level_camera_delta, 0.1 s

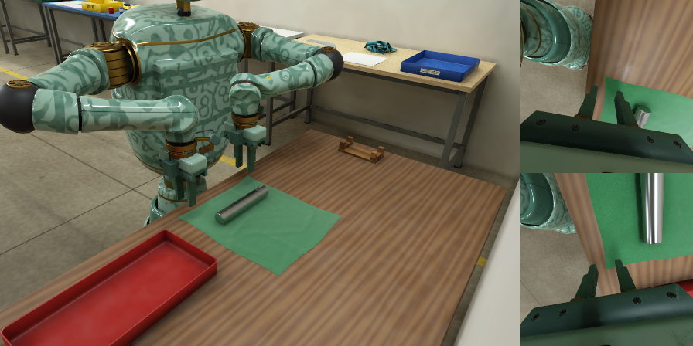R -163 524 792, 0 100 -1, 77 -1 -63, 32. L -29 525 964, 0 100 0, 77 0 -64, 32. Base. Camera 571, 1 50 87, 100 -2 0

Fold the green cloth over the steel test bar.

R499504499 L500504500 B500500500
